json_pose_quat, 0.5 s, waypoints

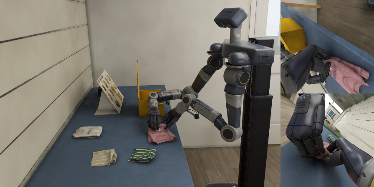R 493 19 36, -1 44 -90, -1 90 44, 5, tips 16 39 123, 21 60 124, 4 60 125, -13 56 122, -27 58 109. L 437 19 38, 72 31 -63, 0 90 44, 4, tips 16 -41 122, 20 -58 124, 4 -62 124, -12 -58 122, -27 -59 109. Base. Camera 534 1570 728, 3 -96 -29, -100 -2 -4
{"right": {"position": [0.493, 0.019, 0.036], "rotation": [0.001, 0.007, -0.974, -0.226], "gripper": 0.005, "thumb": [0.016, 0.039, 0.123], "index": [0.021, 0.060, 0.124], "middle": [0.004, 0.060, 0.125], "ring": [-0.013, 0.056, 0.122], "little": [-0.027, 0.058, 0.109]}, "left": {"position": [0.437, 0.019, 0.038], "rotation": [0.378, 0.089, 0.898, 0.209], "gripper": 0.004, "thumb": [0.016, -0.041, 0.122], "index": [0.020, -0.058, 0.124], "middle": [0.004, -0.062, 0.124], "ring": [-0.012, -0.058, 0.122], "little": [-0.027, -0.059, 0.109]}, "base": [0.000, 0.000, 0.000]}

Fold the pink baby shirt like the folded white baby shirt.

{"right": {"position": [0.493, 0.009, 0.030], "rotation": [0.001, 0.007, -0.974, -0.225], "gripper": 0.000, "thumb": [0.017, 0.045, 0.120], "index": [0.020, 0.055, 0.123], "middle": [0.004, 0.057, 0.124], "ring": [-0.013, 0.057, 0.122], "little": [-0.027, 0.059, 0.110]}, "left": {"position": [0.436, 0.008, 0.032], "rotation": [0.377, 0.089, 0.898, 0.206], "gripper": 0.000, "thumb": [0.016, -0.046, 0.121], "index": [0.020, -0.054, 0.123], "middle": [0.004, -0.061, 0.124], "little": [-0.028, -0.060, 0.109]}}
